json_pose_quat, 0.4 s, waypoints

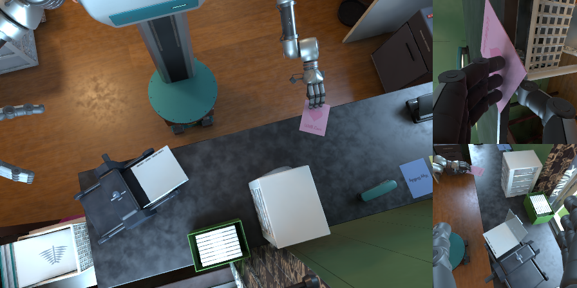R 489 -306 608, 25 80 -55, 97 -21 14, 126, tips 0 -75 145, 23 74 147, 0 74 147, -23 74 147. L 424 540 6, 92 -7 -39, -39 3 -92, 6, tips 0 14 145, 23 -9 147, 0 -10 147, -23 -9 147. Camera 700 34 1185, -18 5 -98, 26 97 0
{"right": {"position": [0.489, -0.306, 0.608], "rotation": [0.246, -0.663, -0.578, -0.406], "gripper": 0.126, "thumb": [0.000, -0.075, 0.145], "index": [0.023, 0.074, 0.147], "middle": [0.000, 0.074, 0.147], "ring": [-0.023, 0.074, 0.147]}, "left": {"position": [0.424, 0.540, 0.006], "rotation": [0.377, -0.568, 0.611, -0.403], "gripper": 0.006, "thumb": [0.000, 0.014, 0.145], "index": [0.023, -0.009, 0.147], "middle": [0.000, -0.010, 0.147], "ring": [-0.023, -0.009, 0.147]}}

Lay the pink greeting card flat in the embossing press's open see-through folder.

{"left": {"position": [0.424, 0.540, 0.009], "rotation": [0.379, -0.566, 0.609, -0.406], "gripper": 0.000, "thumb": [0.000, 0.007, 0.143], "index": [0.023, -0.003, 0.146], "middle": [0.000, -0.004, 0.147], "ring": [-0.023, -0.004, 0.146]}}
